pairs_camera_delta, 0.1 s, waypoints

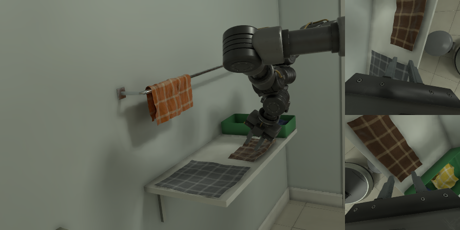R 398 35 1492, -19 90 38, -51 -42 75, 47. L 288 104 1295, -21 71 67, 75 56 -35, 29. Base. Camera 1339, -12 -97 -23

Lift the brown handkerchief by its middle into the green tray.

R: position x=-7 y=+2 z=-2 rotation rx=-2.2 ry=+8.0 rz=+0.3 | L: position x=-6 y=-5 z=-7 rotation rx=-0.1 ry=+1.7 rz=-2.9 grip=+3 | base forward=+0 left=+0 turn_left=+0.0
